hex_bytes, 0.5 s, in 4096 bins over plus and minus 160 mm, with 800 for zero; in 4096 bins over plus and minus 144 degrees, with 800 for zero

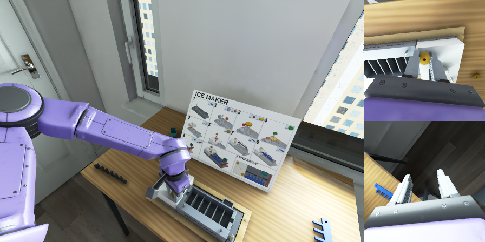R 604 408 -30, 36 93 12, 32 0 -95, 56. L -24 562 303, 0 100 0, -65 0 76, 25. Base. Camera 640, 0 63 78, 100 0 0

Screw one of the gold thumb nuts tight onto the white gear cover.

80080080080080080067C8017F37FB7FB8014B8938800800800
